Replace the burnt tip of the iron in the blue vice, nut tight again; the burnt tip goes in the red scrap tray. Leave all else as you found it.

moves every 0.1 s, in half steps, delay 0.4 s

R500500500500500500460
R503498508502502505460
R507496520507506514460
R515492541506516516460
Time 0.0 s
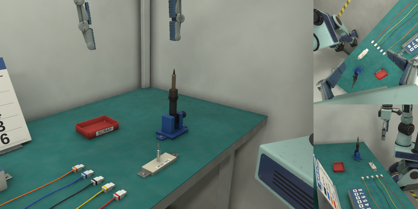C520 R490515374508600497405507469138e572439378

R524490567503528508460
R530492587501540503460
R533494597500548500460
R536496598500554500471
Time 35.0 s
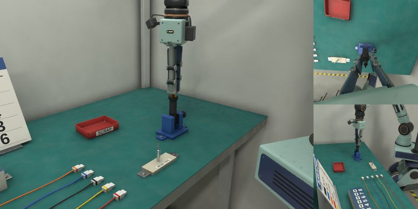C520 R512552440500600500536500593024e590449417

R500502500
hold
hold
hold
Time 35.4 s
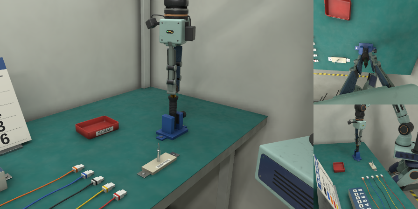C520 R512552440500600500536500593024e590449417

R500504500e502504510
R500506500e504508515
hold
R500502500500500500510
R500500500500500500508
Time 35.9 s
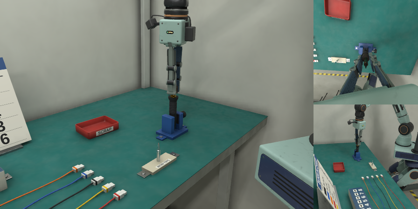C520 R512552440500600500536500593023e590449418

hold
R500500500
R500498500
R500488500e508504506
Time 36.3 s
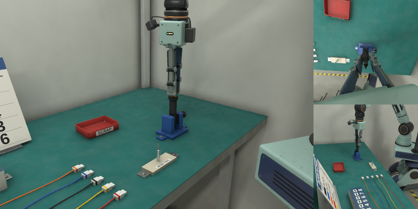C520 R512553440500600500536500593028e591450419

R500476500e516508513
R501472503e517510516
R499474502e515510515
R500484500e509508510
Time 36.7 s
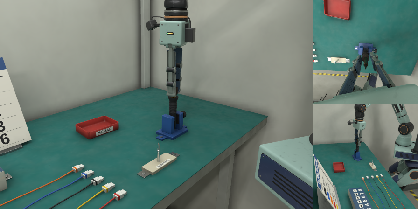C520 R512552440500600500536500593031e591450419

R500494500e503504503
Re499500502
hold
hold
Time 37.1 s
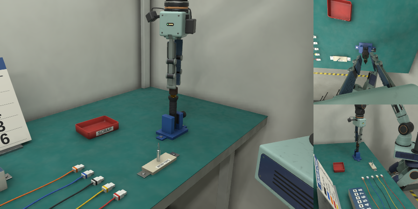C520 R512547440500600500536500593031e594452422

Re502504505
R499500497e504508511
Re503506508
R500500500
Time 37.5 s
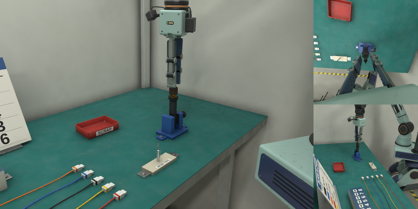C520 R512547440500600500536500593031e595452422

hold
R500500500500500500468
R500500500
hold
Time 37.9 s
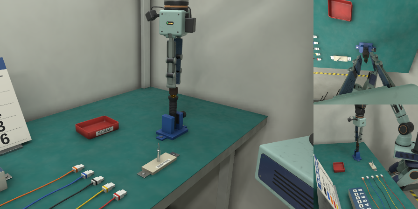C520 R512547440500600500536500593031e595453424

hold
hold
hold
R500498500
R500492500e506506507
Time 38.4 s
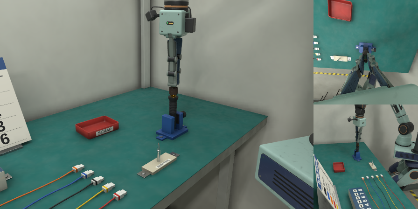C520 R512547440500600500536500593011e595453424

R500488500e508508512
R500488500e508508512
R500492500e505506509
Re503504503
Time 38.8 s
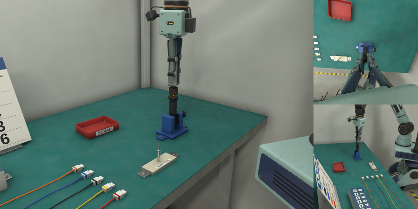C520 R512547440500600500536500593010e595453424

hold
hold
hold
R500490500500502500500e504502502
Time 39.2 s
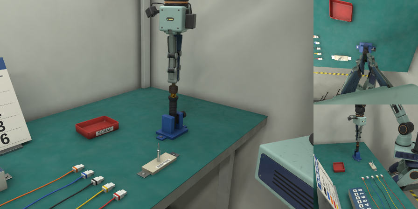C520 R512544440500600500536500593010e597455426

R500476500500510500500e507504505
R500462500500534500500e505494493
R500454500500560500500e497478471
R501444498500580500500e491464450
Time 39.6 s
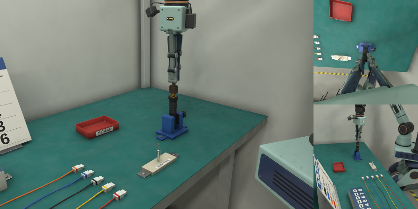C520 R512544440500600500537500593010e597455426

R500436500500590500500e484456430
R498440499500580500500e480462435
R492450499500566500500
R477470497500564500500
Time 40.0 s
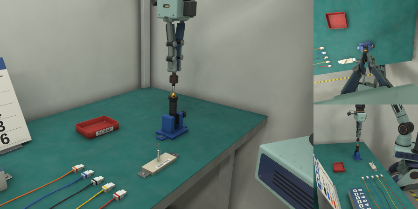C520 R512534440500600500571500571010e597451420

R461488494500570500500
R451508492500582500500
R451524492502594501500
R457534494501600503500
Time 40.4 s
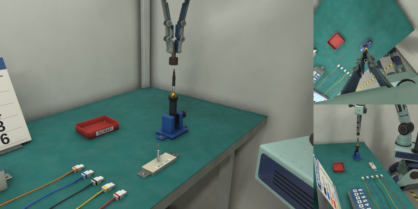C520 R510523440500600500598500522010e592445410

R461538494501602503500
R467538497501604503500
R469538496501602503500
R474542495501602503500
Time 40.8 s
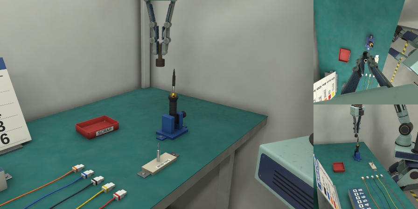C520 R500526438501600500593499464010e584446410

R476544496501600503500
R476548496499604502500e472512505
R477552497499602502500
R479560498499596502500
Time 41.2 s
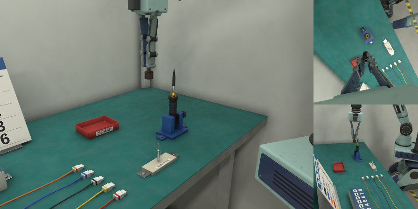C520 R493536437500600500533500406010e574447409

R480568496501586503500
R482582497502554501500
R486588498500520500500
R492588499499506502500
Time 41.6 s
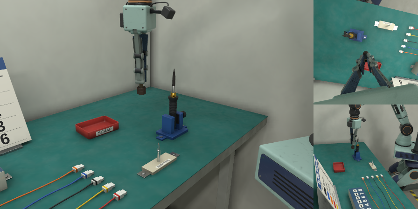C520 R488546436500600500466500406010e569449410

R496580498
R500562500
R500544500
R500532500
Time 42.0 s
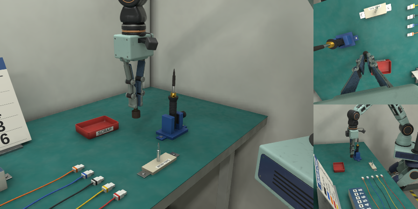C520 R484567436500600500436500423010e559456414

R501522498
R500512500
hold
hold
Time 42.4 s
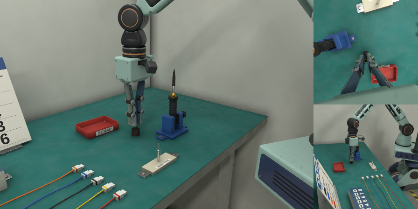C520 R484578436500600500436500423010e556459417

R500504500500500500516
hold
hold
hold
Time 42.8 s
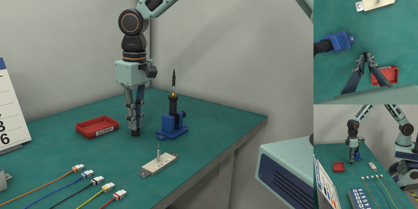C520 R484579436500600500436500423010e555460417

hold
hold
R500490500
R500476500
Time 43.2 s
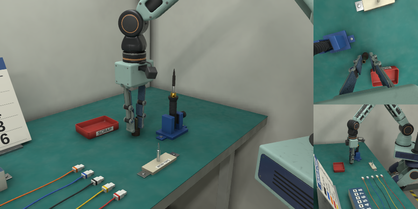C520 R484580436500600500436500423026e555460417

R501454503
R502430501
R504410500e530472480
R509400499501500498500e534472477
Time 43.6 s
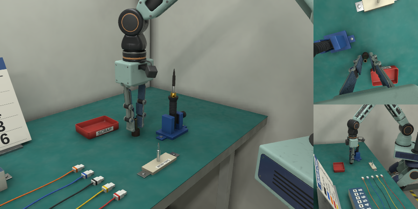C520 R484577436500600500436500423026e556459416

R517396505e536468472
R527398503
R541404507
R557410509
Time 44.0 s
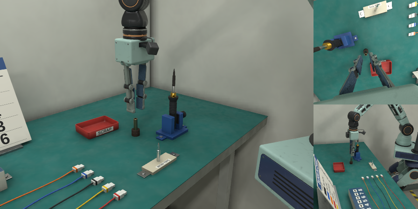C520 R485559436499600500436500423026e563453412

R571432511
R588454514
R582486511
R560516508
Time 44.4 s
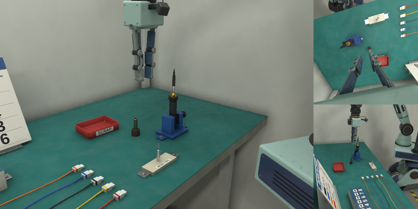C520 R492539437499600501436500423026e570447405

R531540504
R510550502499500497500
R502552501
R499542502
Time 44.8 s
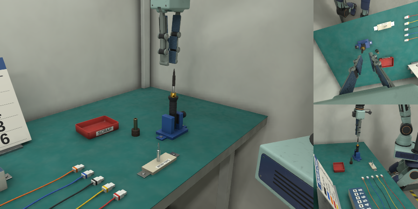C520 R510533440499600500436499423026e582440394

R500526500
R500510500
hold
hold
